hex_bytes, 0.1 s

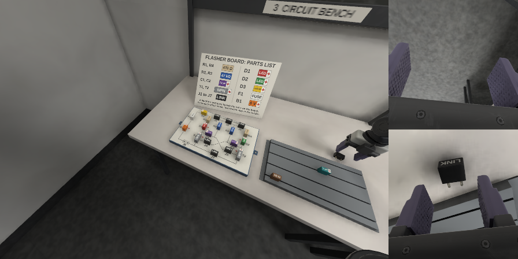R 686 515 277, 0 100 0, 75 0 -67, 55. L -564 289 66, 0 100 0, 43 0 90, 94. Base. Head -25 52. Camera 553, 0 79 62, 100 0 0

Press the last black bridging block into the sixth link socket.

8008008008008008006A8800800800800800800000800800800800800
